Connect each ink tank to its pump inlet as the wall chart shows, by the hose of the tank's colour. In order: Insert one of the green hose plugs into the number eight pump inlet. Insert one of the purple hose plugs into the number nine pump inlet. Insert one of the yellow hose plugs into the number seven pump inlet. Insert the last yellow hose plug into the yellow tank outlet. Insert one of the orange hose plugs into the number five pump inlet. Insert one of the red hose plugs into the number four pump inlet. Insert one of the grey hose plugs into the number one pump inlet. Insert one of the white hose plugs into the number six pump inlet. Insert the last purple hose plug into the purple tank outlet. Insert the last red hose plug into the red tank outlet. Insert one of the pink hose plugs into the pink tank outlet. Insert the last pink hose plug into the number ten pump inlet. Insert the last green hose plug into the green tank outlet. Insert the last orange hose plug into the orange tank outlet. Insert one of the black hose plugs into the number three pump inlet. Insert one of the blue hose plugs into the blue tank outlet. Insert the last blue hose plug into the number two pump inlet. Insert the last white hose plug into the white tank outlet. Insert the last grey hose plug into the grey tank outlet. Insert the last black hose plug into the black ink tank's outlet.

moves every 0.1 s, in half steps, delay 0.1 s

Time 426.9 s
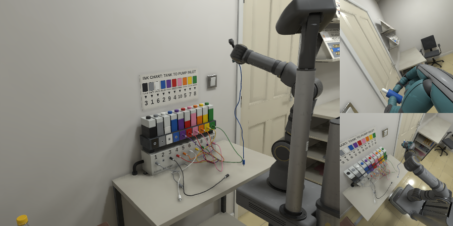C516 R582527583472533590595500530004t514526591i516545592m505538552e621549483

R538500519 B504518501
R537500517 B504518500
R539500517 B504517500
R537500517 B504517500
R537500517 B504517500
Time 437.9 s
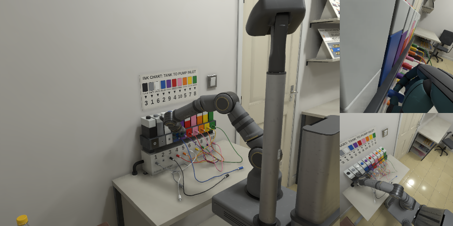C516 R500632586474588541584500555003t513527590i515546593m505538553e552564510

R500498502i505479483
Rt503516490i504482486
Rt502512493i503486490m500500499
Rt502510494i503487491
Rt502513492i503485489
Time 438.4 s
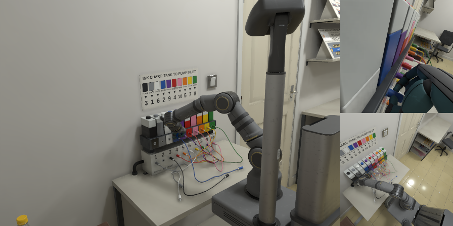C516 R500632586474588540584500555003t513527590i516546593m505538552e552564509

hold
Rt501506497i501493496
Rt500500501i500500501
Rt500499500i500501500
Rt500498500i500502500
R500502502t500498499i500502499
Rt500496499i500504499
Rt500493500i499511498m500499504
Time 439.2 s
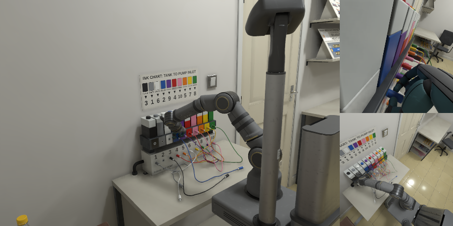C516 R500631586474588540584500555006t513525590i515548593m505538552e552564509

Rt501496500i499508499m500500506
Rt501500501m500499508
Rm500499506
Rm500500504
Rm500500503
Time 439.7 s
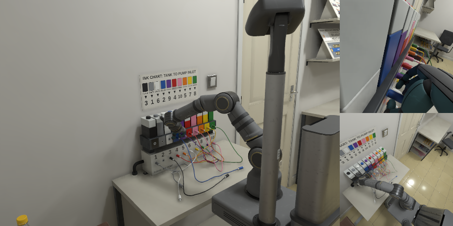C516 R500632586474588540584500555014t514521591i514557592m505537560e552564509

R506482492
R516456482
R546438470500502500500
R582436463500506500500
R615450465500516500500
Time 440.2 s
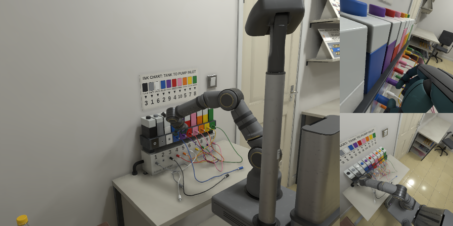C516 R505624582474587541584500554013t514521591i514557592m505537562e556560506

R635466470502524501500
R642484475504536501500
R645494476505548503500
R636508476507560502500
R631520480509570502500
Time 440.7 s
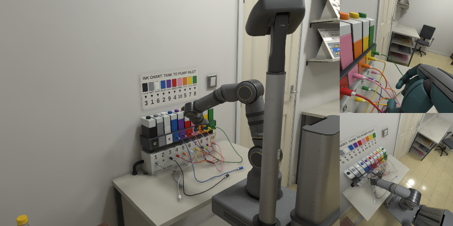C516 R535618576483586549595500532013t514521591i514557592m505537562e571550494

R619538481510576500500
R609554483510580498500
R595570485510582498500
R585582487511582495500
R578590489511582495500
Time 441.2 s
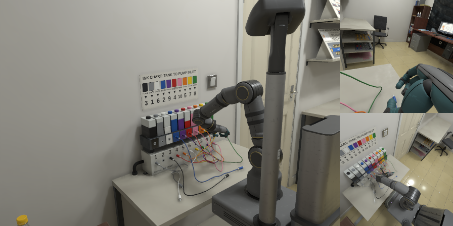C516 R561629572515581557597501474013t514521591i514557592m505537562e571551497

R574598490509580494500
R568606491508576492500
R564612492508574492500
R554614495506564492500
R547610497505556495500
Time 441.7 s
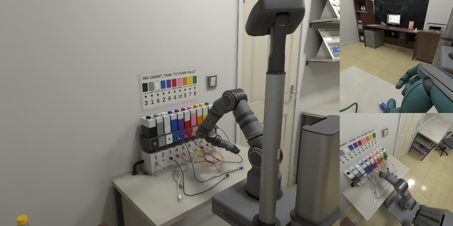C516 R576649570548576545569500427013t514521591i514557592m505537562e562563516

R533596498503540495500
R520580499501524498500
R510552498502510500500
R504526499
hold
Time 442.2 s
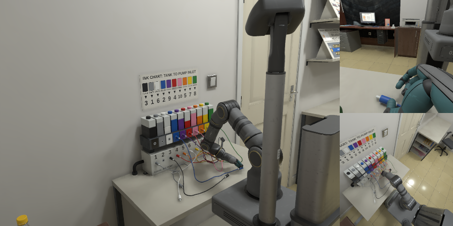C516 R584670568562572530544500410013t514521591i514557592m505537562e559578530

hold
hold
R505506503
R512512507
R515518509
R512520507
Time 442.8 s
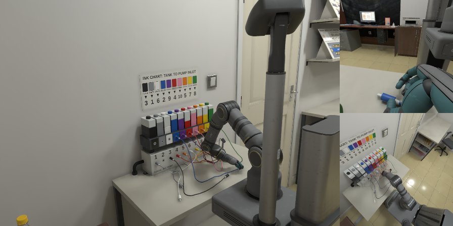C516 R585672569562573530544500410013t514521591i514557592m505537562e559580530

R507520504
R503518503
hold
R500506500
hold
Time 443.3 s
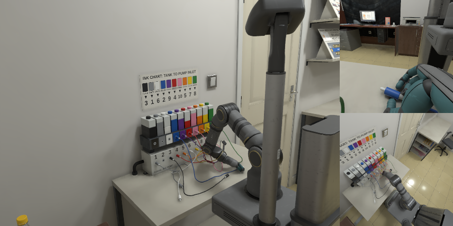C516 R586676570562573530544500410013t514521591i514557592m505537562e559583532

hold
hold
Rt500502500i500498500
Rt501505500i501495500
hold
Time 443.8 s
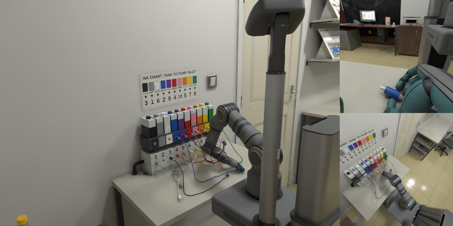C516 R586676570561573531544500410012t514522591i514556592m505537562e559583532

Ri501495500
Ri500495500
Rt500501500i500495500
Rt500502500i500495500
Rt500500499i500498499
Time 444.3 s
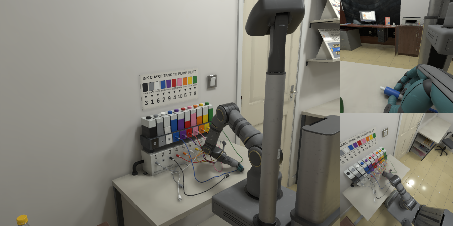C516 R586676570561573531544500410005t515526591i515549592m505537562e559583532

Rt500505496i501494496m500500498
Rt501511494i502490493m500500497
Rt501513493i502489492
Rt502513494i503488493m500500497
Rt501510496i501491495
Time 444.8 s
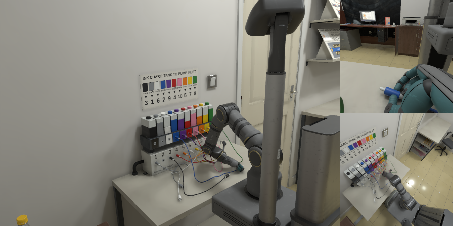C516 R586676570561573531544500410003t515527590i517548591m505537559e559583532

Rt501505498i499494498m500500497
Rt501505498
Rm500500497
hold
hold
R500472498500496500500t501507497i502493496m500501498
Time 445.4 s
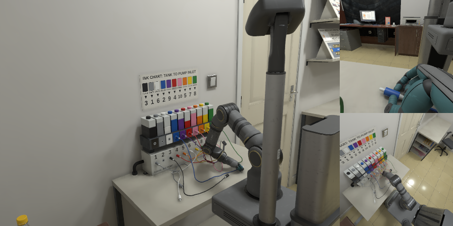C516 R586676570561573531544500410003t515527590i515547592m506537555e559583532

R496442493500492500500t501509496i502491495
R490408484500480500500t501510496i502491494
R481390474500470500500t501511495i501489494
R471380466500458500500t502513494i502487492
R461380460500450498500t502515492i501485490
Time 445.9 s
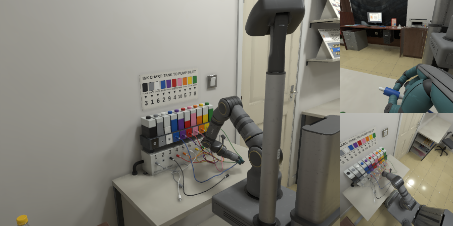C516 R585665568559573535551500414003t515527590i517547592m506538553e561571524

R454386456500444498500t503517491i502484489
R447392453498442499500t503519489i504482487
R438400451498442500500t503521487i504481485
R430408451498442500500t504522486i505480484
R419420450496442501500
